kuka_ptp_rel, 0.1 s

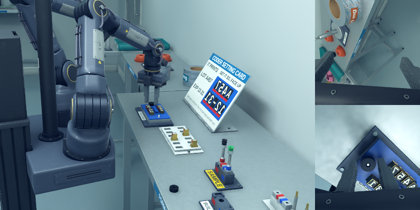R joints -77 57 -56 95 31 62 159, 396 61 48, 0 0 -100, 58 -82 0, 33. L joints 40 -27 17 127 -33 29 100, 348 409 208, 58 41 -71, -74 -11 -66, 110. Torso joints 479. Base. Camera -262 -1289 602, 42 83 -36, 90 -44 4

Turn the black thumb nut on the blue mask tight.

R: PTP_REL {A1 1.49, A2 -1.69, A3 2.79, A4 0.03, A5 -2.91, A6 -0.87, A7 -9.59}
